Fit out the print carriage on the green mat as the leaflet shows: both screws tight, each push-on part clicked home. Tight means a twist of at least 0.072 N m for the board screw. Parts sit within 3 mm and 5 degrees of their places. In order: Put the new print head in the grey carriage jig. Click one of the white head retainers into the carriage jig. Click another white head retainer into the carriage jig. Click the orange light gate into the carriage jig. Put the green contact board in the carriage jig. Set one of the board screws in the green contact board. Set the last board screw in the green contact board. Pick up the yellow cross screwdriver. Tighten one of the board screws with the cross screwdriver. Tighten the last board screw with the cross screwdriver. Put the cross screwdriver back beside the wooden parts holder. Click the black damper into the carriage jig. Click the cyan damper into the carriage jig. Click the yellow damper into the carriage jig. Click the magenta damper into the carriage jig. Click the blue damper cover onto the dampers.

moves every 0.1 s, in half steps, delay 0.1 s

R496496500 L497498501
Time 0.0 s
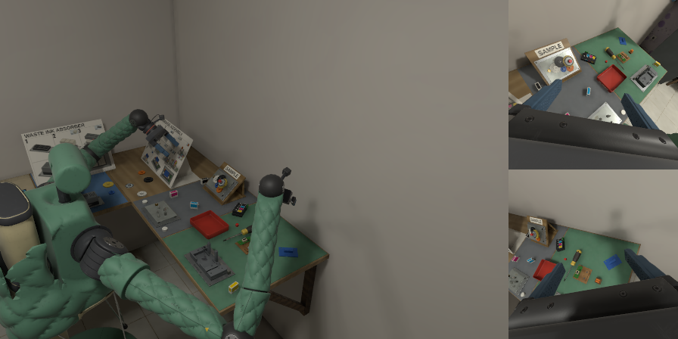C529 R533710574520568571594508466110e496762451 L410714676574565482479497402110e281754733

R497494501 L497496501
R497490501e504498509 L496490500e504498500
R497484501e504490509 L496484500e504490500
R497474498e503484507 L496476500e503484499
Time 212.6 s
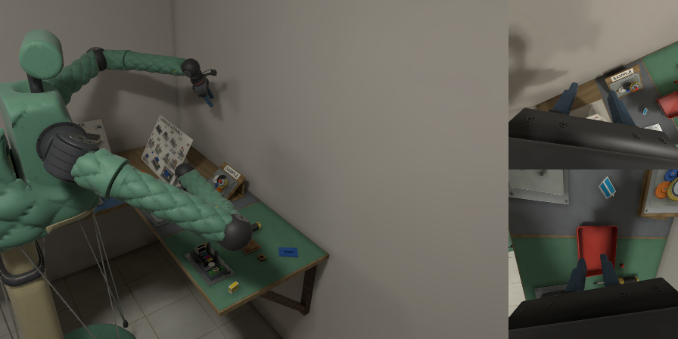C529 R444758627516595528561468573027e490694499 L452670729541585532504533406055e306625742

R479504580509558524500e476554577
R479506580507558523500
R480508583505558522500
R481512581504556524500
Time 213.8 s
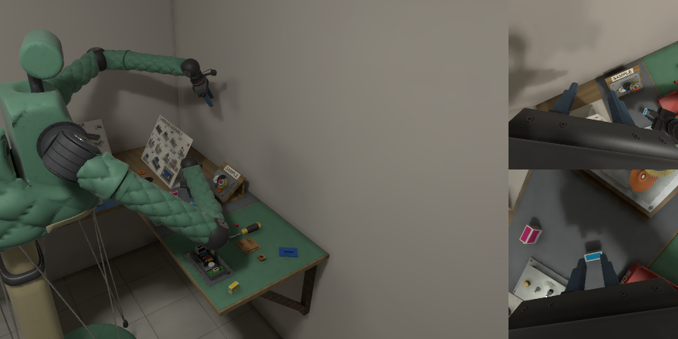C529 R435775667503597525599500487027e471724532 L452670729541585532504533406055e306625742

R499498497
hold
hold
R500498496 L499496497
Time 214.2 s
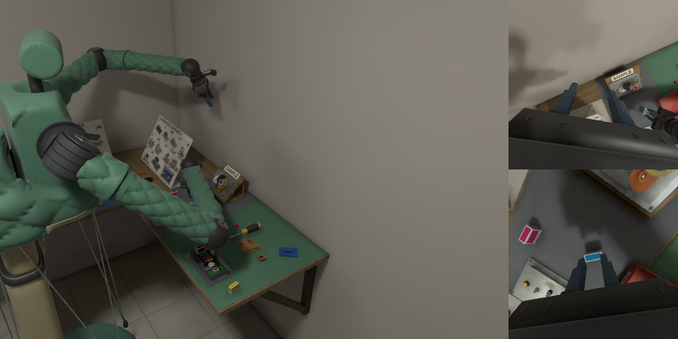C529 R435775667503597526599500488027e471724532 L452670730541585532504533406055e306625742

L499496497
hold
hold
R499502497500500500540
R499508497500500500540
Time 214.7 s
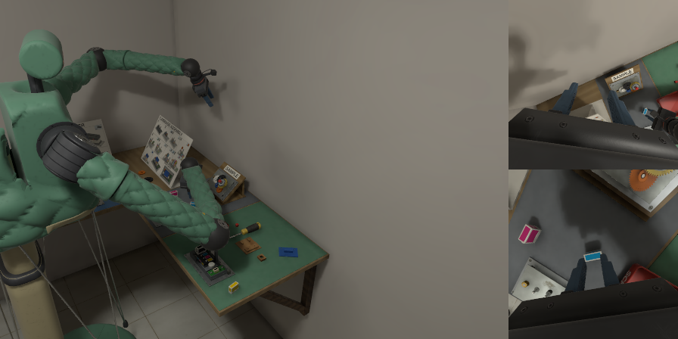C529 R435775666503597526599500488027e471724532 L452670730541585532504533406055e306625742

R499510497500500500540
R499510497500500500533
R499510497
R499512497
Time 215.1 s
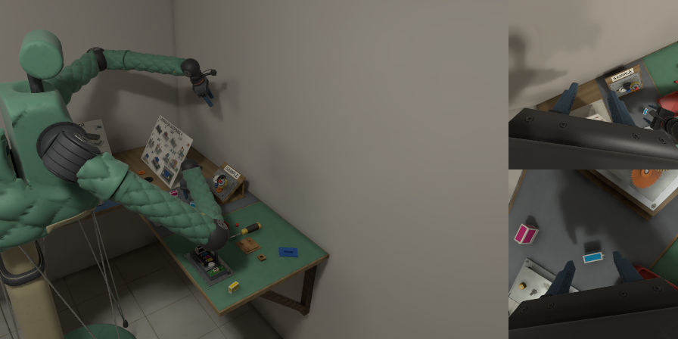C529 R435778666503597525599500488070e471725532 L452670730541585532504533406055e306625742

R499514497
R499518497
R499524497
R499528497
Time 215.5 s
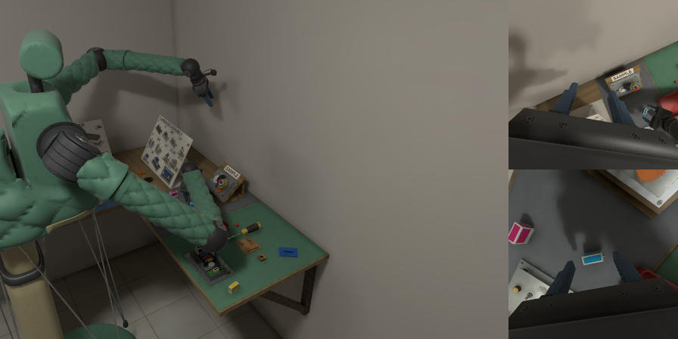C529 R435782666503597525599500488070e470726531 L452670730541585532504533406055e306625742

R499530497
R501526498
R501516498
hold
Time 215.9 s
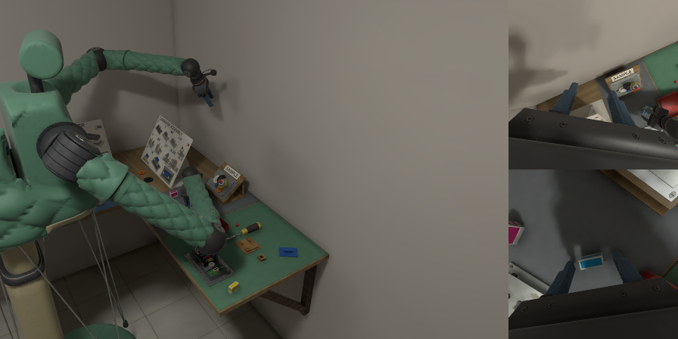C529 R435788666503597525599500488070e468728531 L452670730541585532504533406055e306625742

R499498497
hold
R499498497500500500460
R499498497500500500460
R499496497500500500460
R499496497500500500460
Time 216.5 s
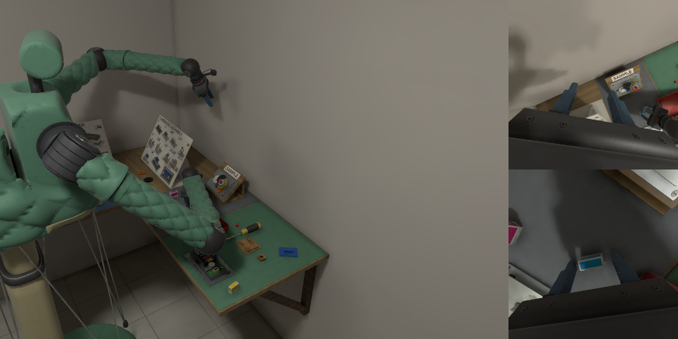C529 R435788666503597525599500488053e468728531 L452670730541585532504533406055e306625742

R499496497500500500490
R499498497500500500490
R499492497501500498490
R499468497
R499440497500500500500
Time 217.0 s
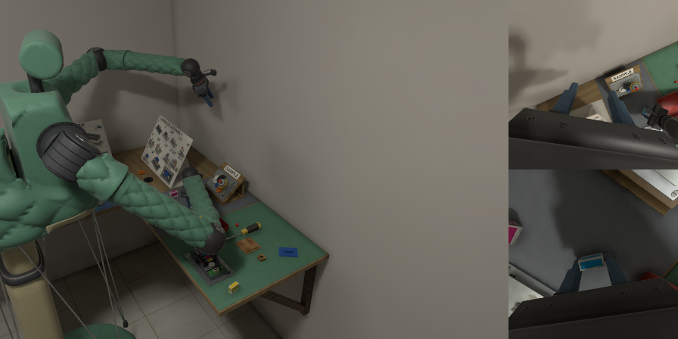C529 R435788666503597525599500488042e468728531 L452670730541585532504533406055e306625742

R502414496
R502400492500498500500
R506402472502494496500
R514412449504490491500
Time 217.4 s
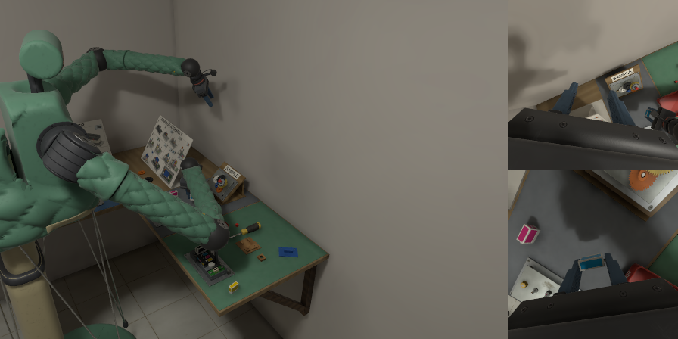C529 R435773666503597526599500488042e472723531 L452670730541585532504533406055e306625742

R523438420506484487500
R528460401507480485500
R529476392506478483500
R530480391502478481500e527456398
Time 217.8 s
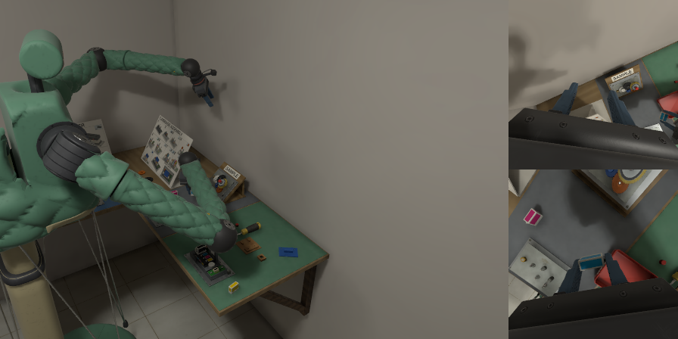C529 R439760652509595530600491498042e479716517 L452670730541585532503533406055e306625742

R530486391499478482500e524452399 L498498499
R529488392496480485500e519452401
R530494386495478487500e513450394
R530494386493478490500
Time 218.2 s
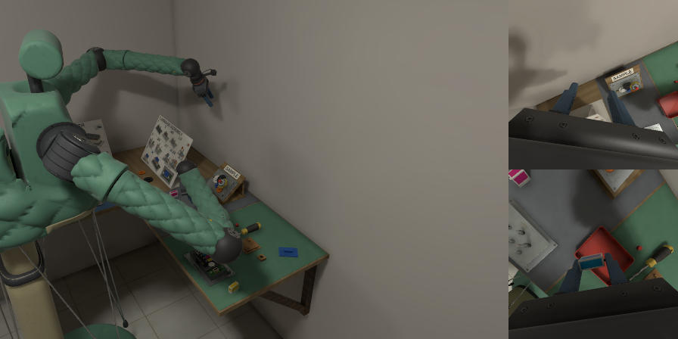C529 R444757632515593533597480512042e484706495 L452670730541585532504533406055e305625742

R527500387492478494500
R526504385487476499500
R524508385488474503500
R524510385489474510500
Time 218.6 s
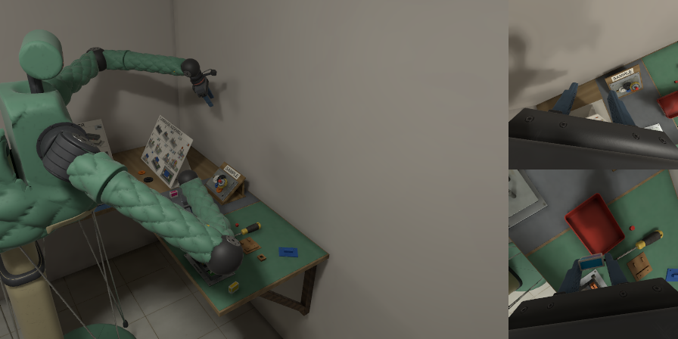C529 R451757606516594530592475530042e484695471 L452670730541585532504533406055e305625742

R521514386491474516500e482428395
R520516388492474523500
R517522396493474525500
R515528410494476523500
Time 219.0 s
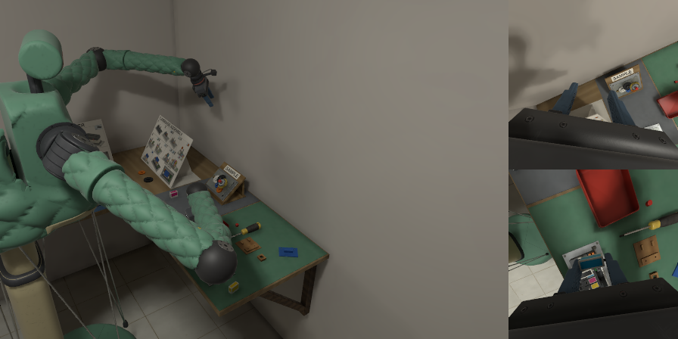C529 R456760583501597525586487549042e480680448 L452670729541585532503533406055e305625742

R510538434496484518500
R504542462498492510500
R499530484498496504500
hold
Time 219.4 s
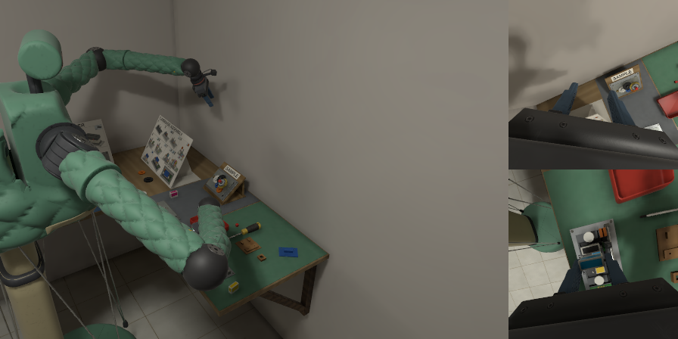C529 R458768568485597521580500559042e475674437 L452670729541585532504533406055e306625742

R497498501
R496496500500500500500
hold
R498498499
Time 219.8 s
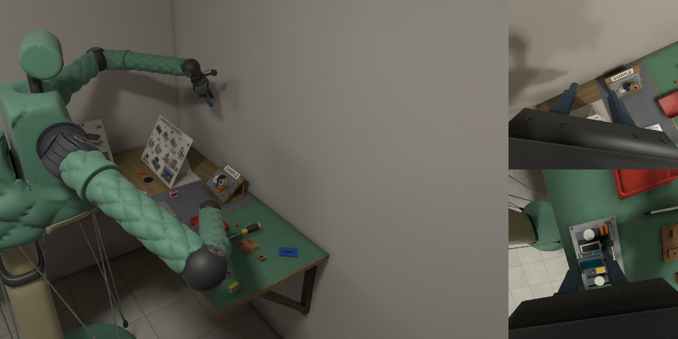C529 R459769568485597521580500560042e475674437 L452670729541585532503533406055e306625742

R497508501498500499500
R497518503497500497500
R497526503
R499528502
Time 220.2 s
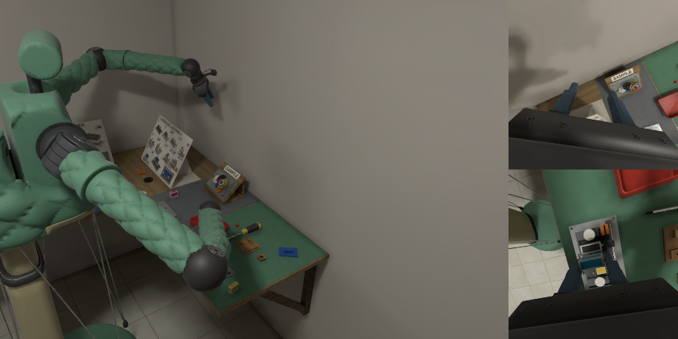C529 R458770568485597520580500560042e475676438 L452670729541585532503533406055e306625742

R499518502
R497506501
hold
hold
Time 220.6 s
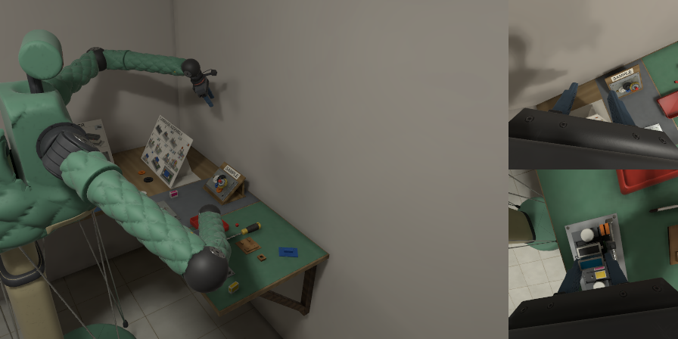C529 R459775569486597519580500560042e475678440 L452670729541585532503533406055e306625742

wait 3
R497496501
hold
R497496501
hold
hold
R498502499498500499500
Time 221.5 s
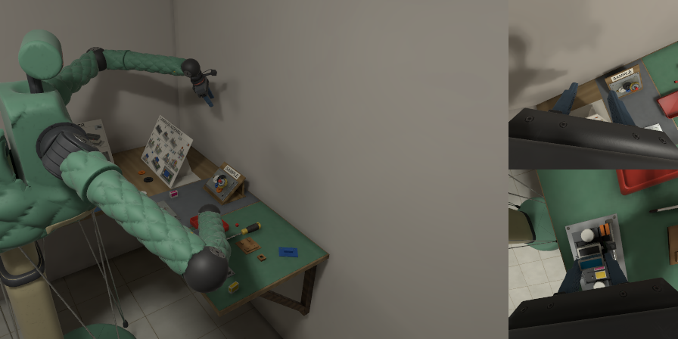C529 R458775569486597519580500560042e475678440 L452670729541585532503533406055e306625742

R498506499
R498508499
R498510499
R498512499
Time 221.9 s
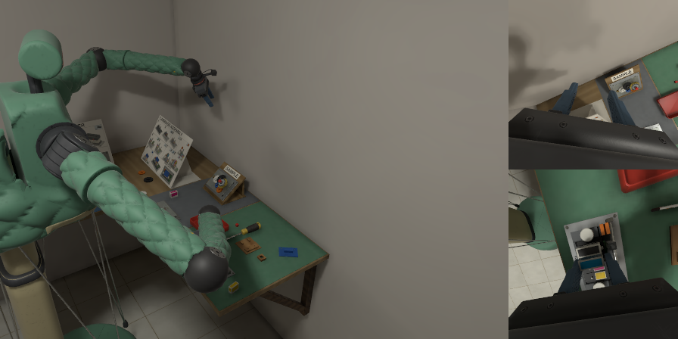C529 R459777569486597519580500560042e475679440 L452670729541585532503533406055e306625742

R496512498
R498512499
R498516499
hold
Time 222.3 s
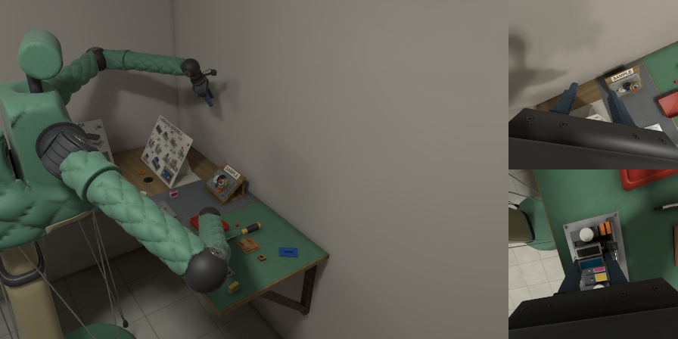C529 R459778568485597519580500560042e475679440 L452670729541585532504533406055e306625742

hold
R498504499e509504515
R498496499
R498494499
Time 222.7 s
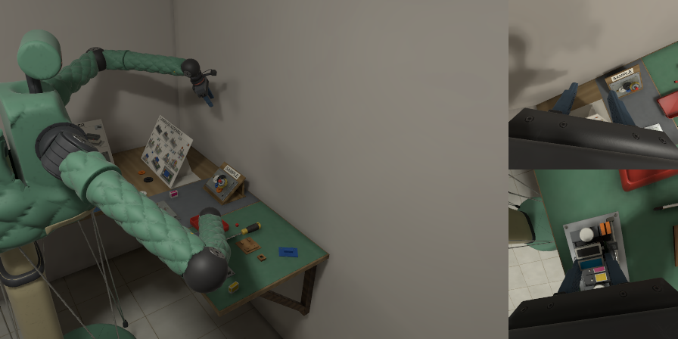C529 R459778568485597519580500560042e475679440 L452670729541585532504533406055e306625742

hold
hold
hold
R498494499498500499511 L484516491493488497500
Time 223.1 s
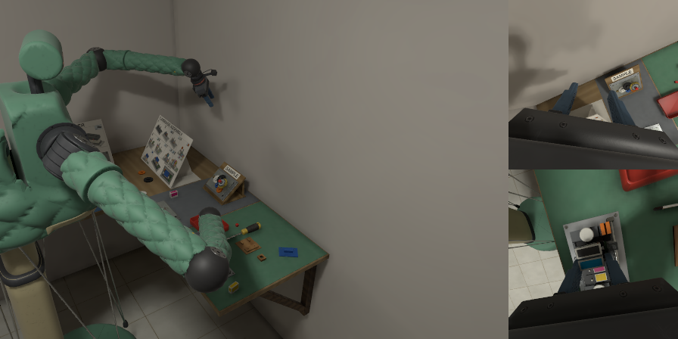C529 R459778568485597519580500560042e476679440 L452670729541585532503533406055e306625742

L473538483485474495500
L461558475478460495500
R497496501 L455568468472452494500
L454572466472450494500e497536503
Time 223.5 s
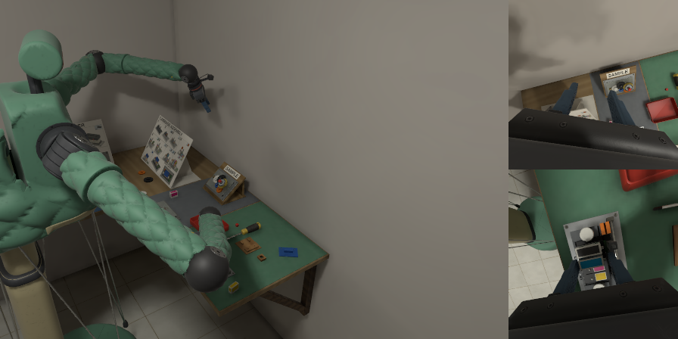C529 R459778568485597519580500560053e476679440 L447679725538588530524522406055e304629742

R497492501 L452576465472448494500
R498470499 L454576466474448495500
R502444495498504499500 L452576465473446496500
R513428482496518498500 L452576465473446496500
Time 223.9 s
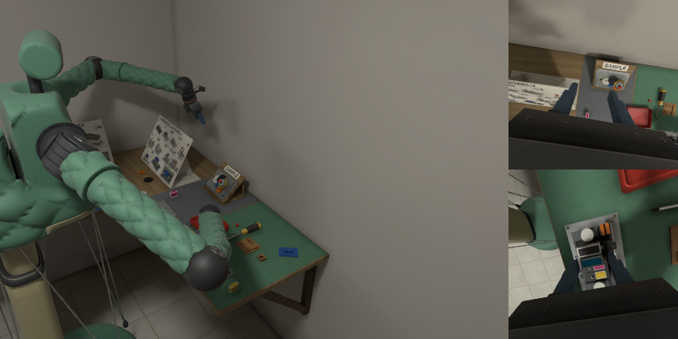C529 R459774568486597519580500560053e476678440 L438695718531592525559502419055e300637743

R525428465491534500500 L452578465476446496500e491540500
R537448453488546501500 L452580465477446496500e494540499
R545474446487554500500 L454580466478446499500e501542498
R547490440487558499500 L454586466478444501500e496550498
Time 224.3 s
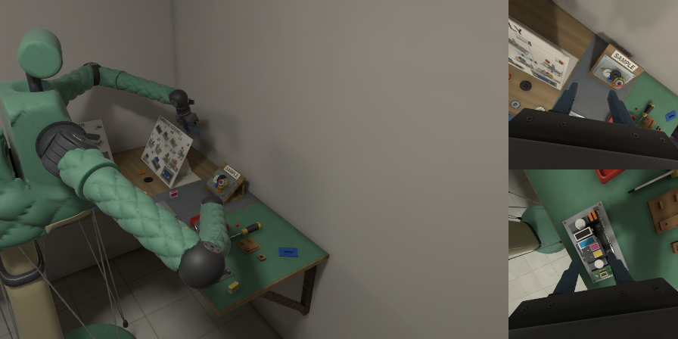C529 R465762561490598515593504537053e474669433 L428712711525595520585489448055e296644743

R547490440487558499500 L457580465479444502500e499546497
R547494440489558499500 L452584465479444502500e498548495
R544500441489558499500 L452588465480444504500e500546496
R546498442489558499500 L452586465482444505500
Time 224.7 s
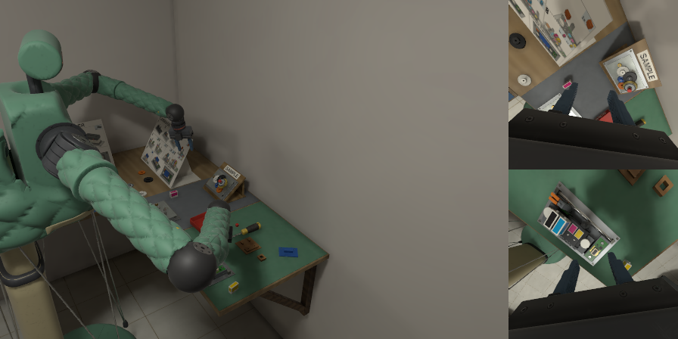C529 R475761549496599510600505496053e469663425 L419730704517598514598485488055e294654742

R546502442489560499500 L452588465483442508500
R547506440489560499500 L452590465483442508500
R542512442490556498500 L456586467485446509500e504550491
R538528449492550498500 L459586470487452509500e506544492
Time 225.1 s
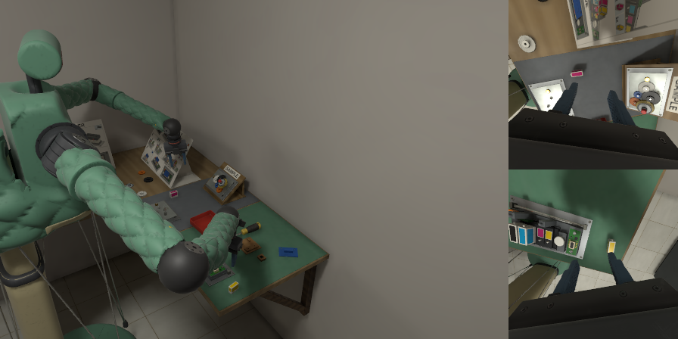C529 R484762538498600505591504459053e465658420 L411746697508599508596490525055e292664741

R530546459494540499500 L465586475488458508500e509542491
R518556475496524498500 L475582482491470505500
R505552489498510499500 L482576487494482504500
R499530497498504499500 L489566495497492503500
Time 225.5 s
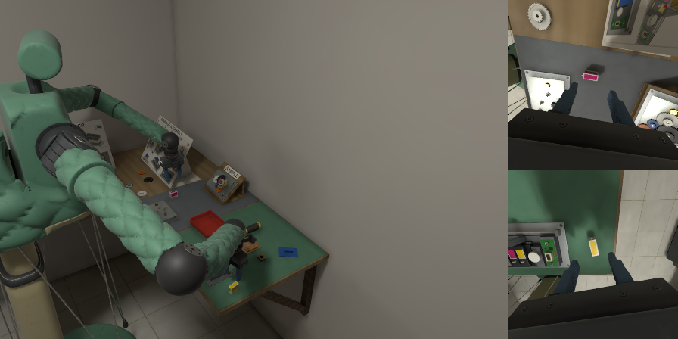C529 R491773529500600500575501434053e464659419 L404766692501600501584499554055e292672739

L494552499
L497530501
L496510498501500498500
R497496501
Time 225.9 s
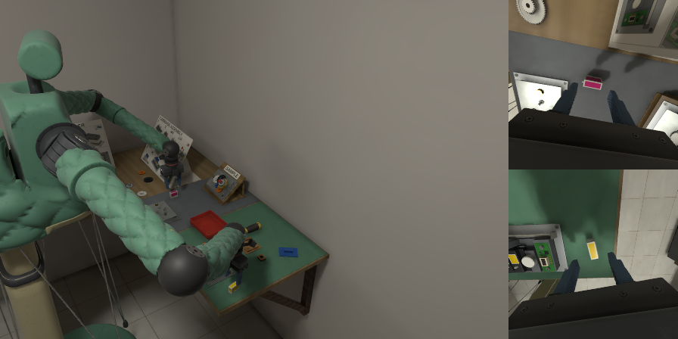C529 R491775529500600500574500433053e465661420 L403776691500600500583500556055e293678738

L497496501
hold
hold
L497498501
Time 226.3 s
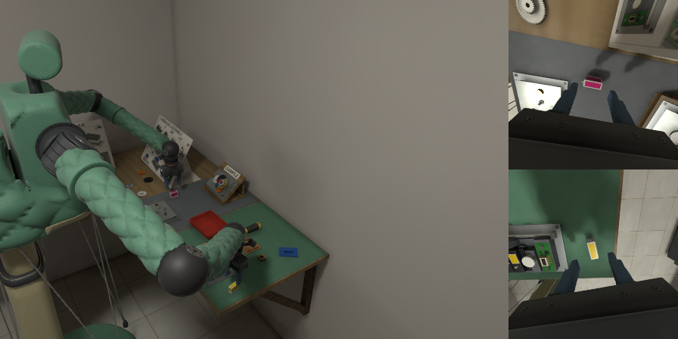C529 R491775529500600500574500433053e465661420 L403776691500600500583500556055e293678738

L497498503
hold
L497498503
L497498501
hold
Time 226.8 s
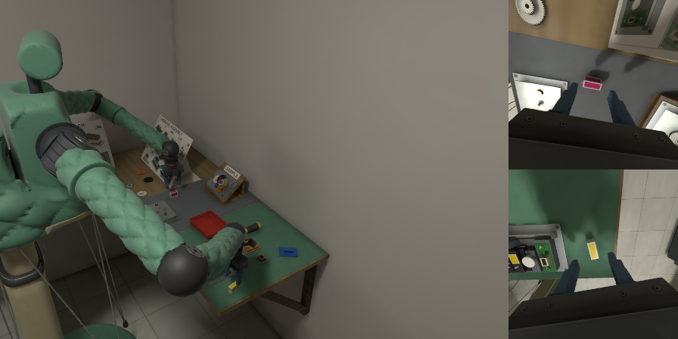C529 R491775529500600500574500433053e465661420 L403776692500600500583500556055e293678738

R498506499500500500489
R496526498501500498500
R496540498
R496540498
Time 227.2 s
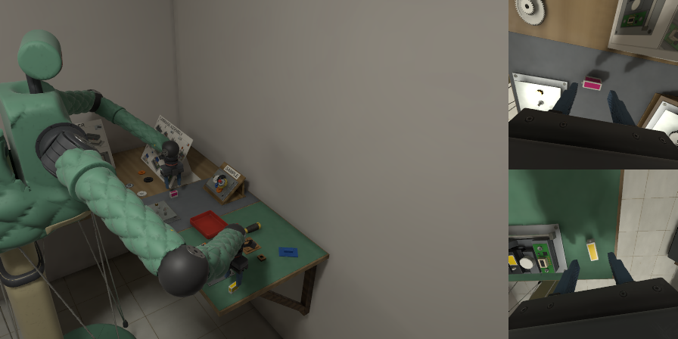C529 R491777529500600500574500433053e465662421 L403776692500600500583500556055e293678738

R499536497
R496534498
R497526501
R497512501
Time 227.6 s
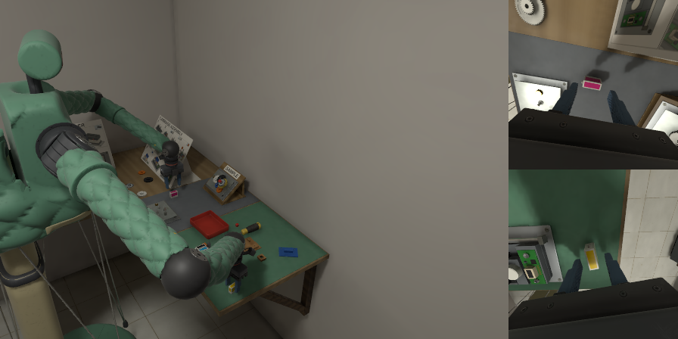C529 R491787528500600500574500433042e466666423 L403776692500600500583500556055e293678738

hold
hold
hold
R498496499500500500460
R498496499500500500460
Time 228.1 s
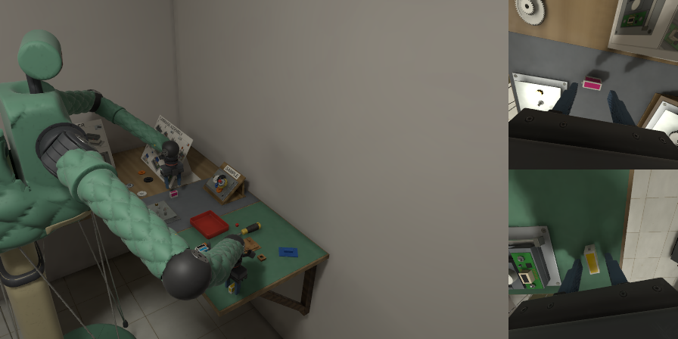C529 R491789528500600500574500433042e466667423 L403776692500600500583500556055e293678738

R498496499500500500460
R497496501500500500473
hold
hold
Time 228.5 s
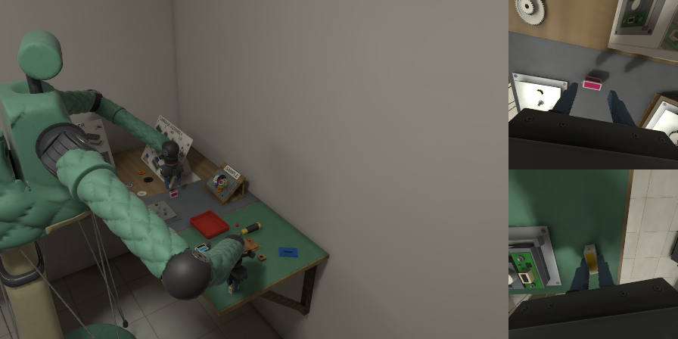C529 R491788528500600500574500433016e466667423 L403776692500600500583500556055e293678738

R497484501
R498460499
R498432499
R497412501
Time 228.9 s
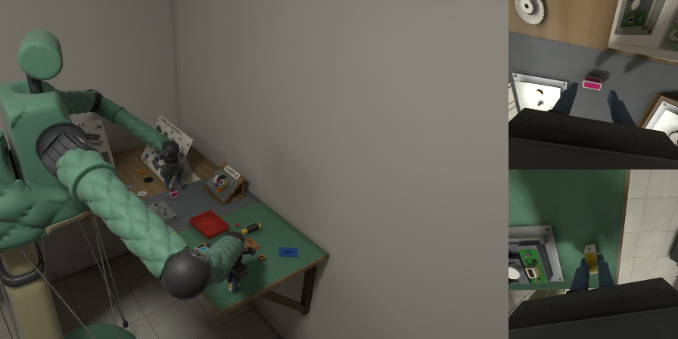C529 R491784528500600500574500433016e466665422 L403776692500600500583500556055e293678738

R492402507
R482402516500502500500
R467418533500506500500e509488509
R446450557500510500500
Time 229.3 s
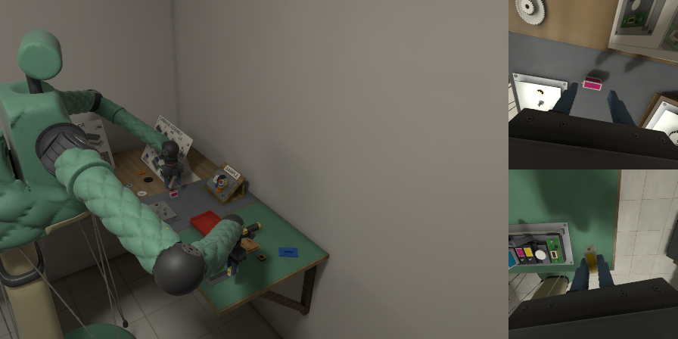C529 R489764531501600501574500432016e464657418 L403776692500600500583500556055e293678738

R431476574499514502500
R424492580499514502500
R424498580500514500500
R423506577500514500500
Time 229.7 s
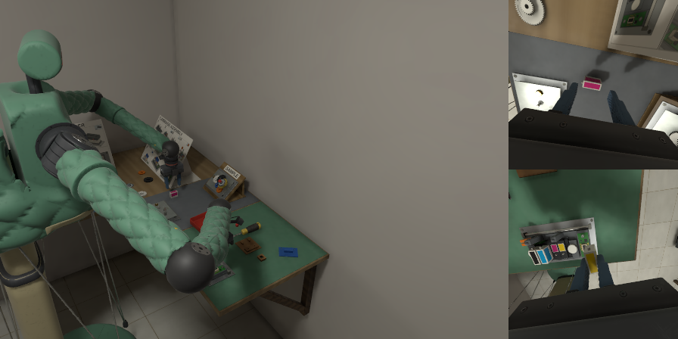C529 R475760546500600500567500426016e468663425 L403776692500600500583500556055e293678738

R432520568500512500500e536562571
R449544554500510500500
R470558532
R483560512
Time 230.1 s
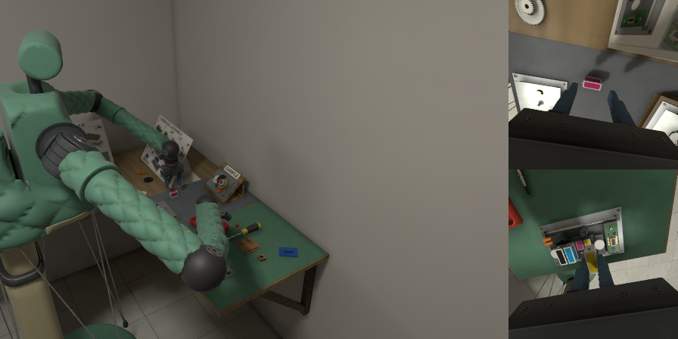C529 R464767558500600500560500420016e475674437 L403776692500600500583500556055e293678738

R493542501
R496522498
hold
hold
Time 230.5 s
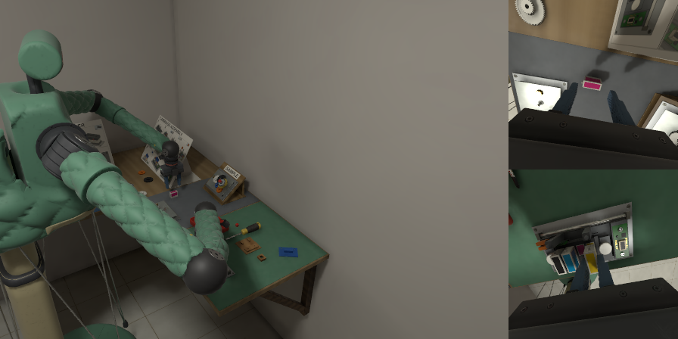C529 R463775559500600500560500420016e475680440 L403776692500600500583500556055e293678738

hold
R498502499500502500500
R498508499
R497512501
R497512501
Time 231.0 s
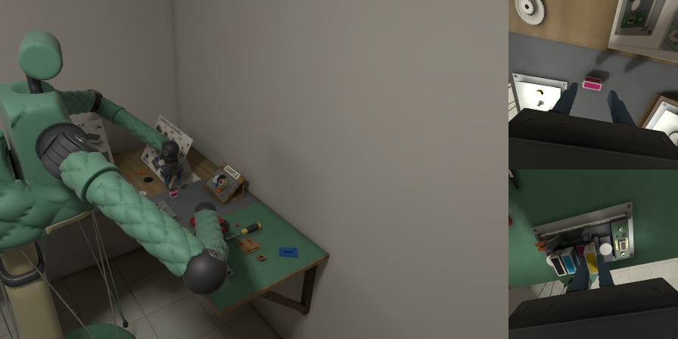C529 R463776559500600500560500420016e475680440 L403776692500600500583500556055e293678738

R498512499
R498512499
R498512499
R498516499
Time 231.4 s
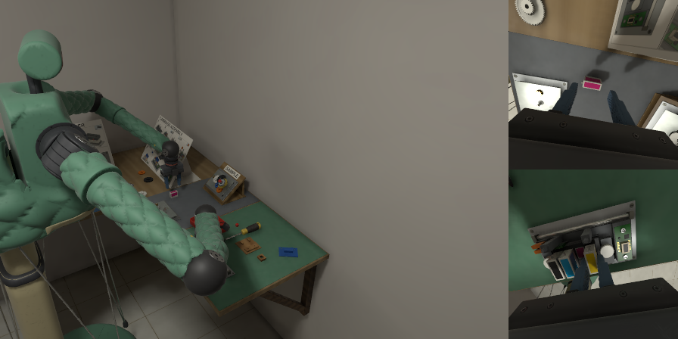C529 R463778559500600500560500420016e475682441 L403776692500600500583500556055e293678738

hold
R498512499500500500500
R498504499
R498496499
